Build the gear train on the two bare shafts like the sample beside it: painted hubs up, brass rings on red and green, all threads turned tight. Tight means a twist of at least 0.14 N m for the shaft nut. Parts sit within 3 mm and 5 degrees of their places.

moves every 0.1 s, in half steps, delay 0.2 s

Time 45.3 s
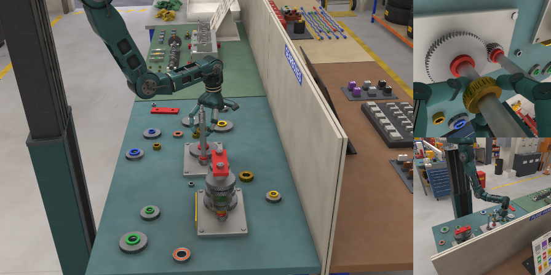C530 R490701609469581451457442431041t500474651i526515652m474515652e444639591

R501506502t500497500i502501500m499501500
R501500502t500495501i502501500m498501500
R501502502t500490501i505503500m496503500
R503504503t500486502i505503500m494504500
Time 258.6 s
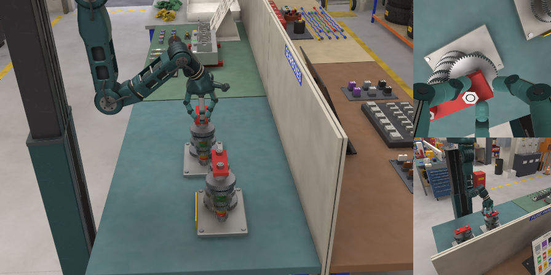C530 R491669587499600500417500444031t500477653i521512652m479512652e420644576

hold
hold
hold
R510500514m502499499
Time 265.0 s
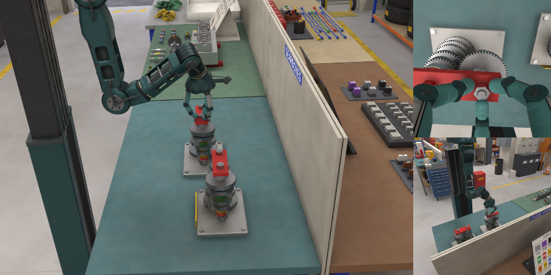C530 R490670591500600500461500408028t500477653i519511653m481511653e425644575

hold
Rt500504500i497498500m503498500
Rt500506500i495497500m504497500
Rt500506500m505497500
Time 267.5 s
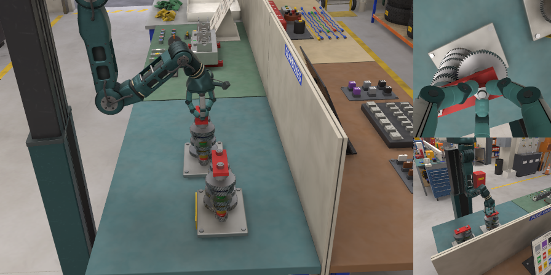C530 R490670591500600501419500442012t500486652i512507652m487507652e418644576

Rt500528482i466480471m534480471
Rt500510495i487492493m513492493
Rt500499500i500500501m500500501
Rt500499500i501500500m499500500
Rt500499499i501501499m499500499
R500502500t500499499i501501499m499501499
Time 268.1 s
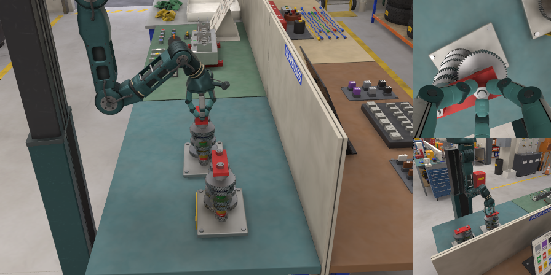C530 R490669591500600501418501443016t500483653i514508653m485508653e418644576

Rt500495499i505503499m496502499
R500500500500502500500t500490500i509505500m492505500
Rt500492501
Rt500496501i504502501
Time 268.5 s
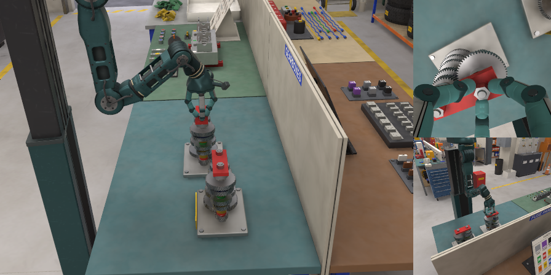C530 R490670591500600501417500444027t500478652i518511652m482511652e418644576

Rm499501500
hold
hold
R500478500t500495500i506503500m495503500
R497458503500498500500t500489500i513507500m491505500
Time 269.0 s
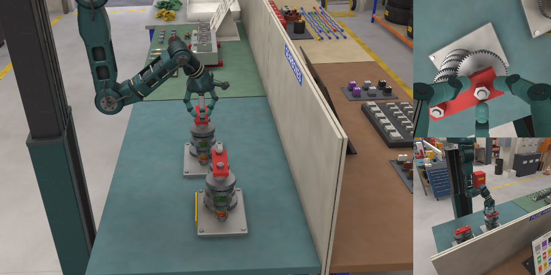C530 R490670591500600500417500444036t500474653i522513653m477513652e418644576

R490460518500492500500t500485500i514508500m487507500
R480472538499484502500
R464480564499472502500
R450486587500460500500i501501500
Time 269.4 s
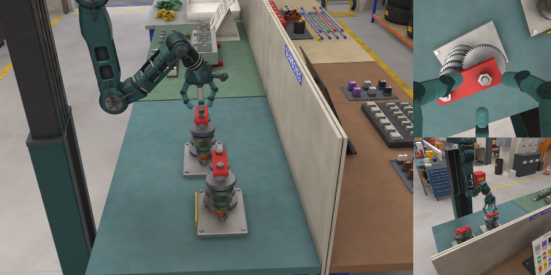C530 R488662595500600500421500439064t500459653i535520653m466520652e422644576

R440492601500454500500
R437496604500452500500
R438498600502452501500
R442498593502456501500
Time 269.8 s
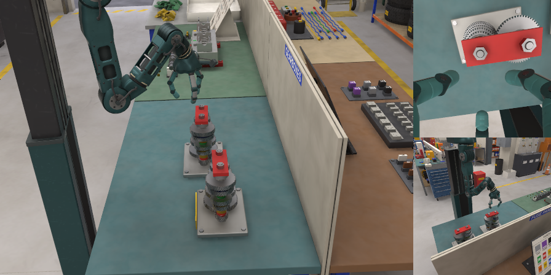C530 R474660618501600499449499414068t500458653i537521653m464521652e421644577

R455496572502466501500
R468498551501476502500
R482500526501488502500
R493500508502496501500
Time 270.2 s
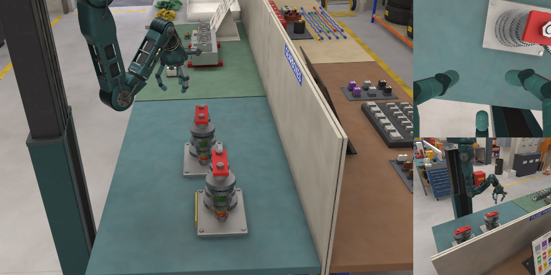C530 R465659632500600499469499405068t500458653i537521653m464521652e423644581

R500500500
R502500499502500501500
hold
R500500500
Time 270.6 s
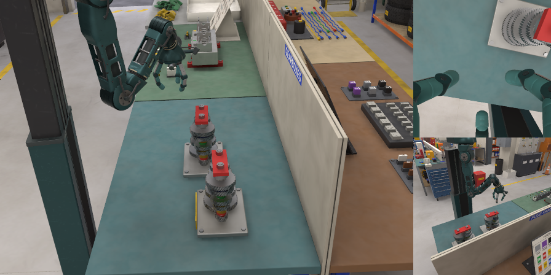C530 R464659633500600500470500405068t500458653i537521653m464521652e423644581

hold
hold
hold
hold
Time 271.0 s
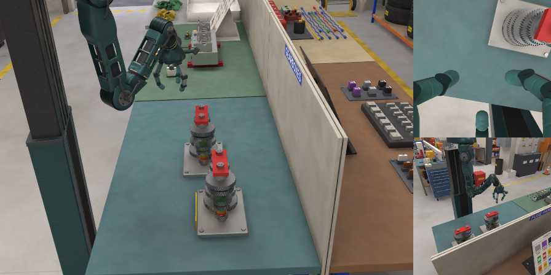C530 R464659633500600500470500405068t500458653i537521653m464521652e423644581

hold
hold
hold
hold
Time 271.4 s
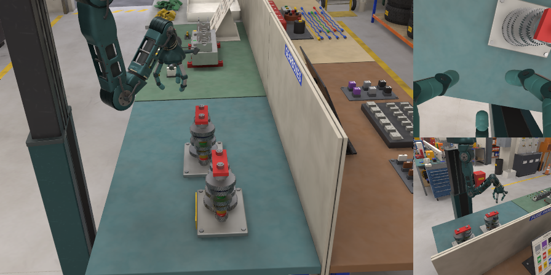C530 R464659633500600500470500405068t500458653i537521653m464521652e423644581

done
